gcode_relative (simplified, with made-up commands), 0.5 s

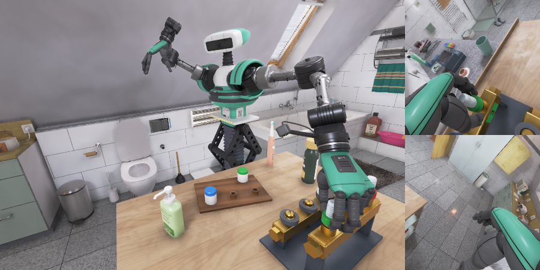R 429 31 1396, 0 0 -100, 100 0 0, 96, tips 15 -12 123, 21 106 124, 4 106 125, -13 107 122, -28 104 102. L 304 805 1075, 1 0 -100, -52 -85 0, 34, tips 15 -22 124, 24 -72 125, 6 -72 126, -10 -40 65, -21 -38 58. Base. Camera 678 972 1393, -41 -85 -34, -89 46 -7

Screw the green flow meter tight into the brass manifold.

T2 G91 G1 X0.2 Y1.0 Z0.5 A-0.4 B0.3 C46.9 S34.6
T2 M100 (ring) 0.1 0.4 1.0
T2 M100 (little) -0.4 -0.9 1.8
